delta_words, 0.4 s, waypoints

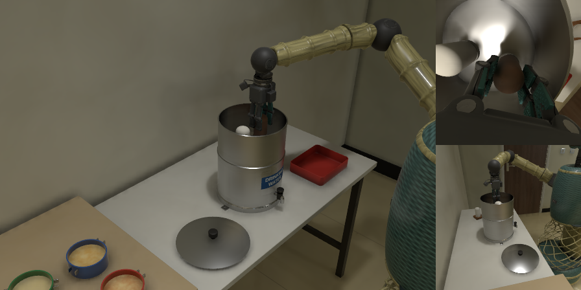R 158 803 1474, 1 100 1, 69 -1 72, 46. Camera 1093, 0 52 85, 100 -1 0

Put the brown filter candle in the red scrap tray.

R up 2 tipnear 1 ccw 48 close 10
